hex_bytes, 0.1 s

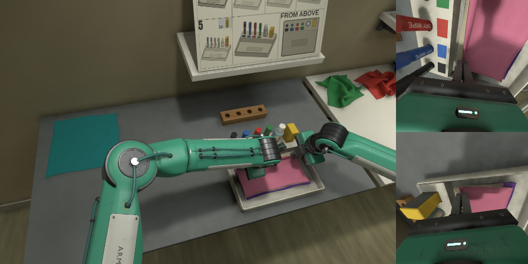R 412 758 431, -8 97 25, 25 26 -93, 3. L 207 758 376, -8 97 24, 25 26 -93, 3. Base. Camera 1601, 5 82 57, 100 -6 0

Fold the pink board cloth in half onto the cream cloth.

7FF8007F87FD8167FAD5D800800800800800800D62800800800
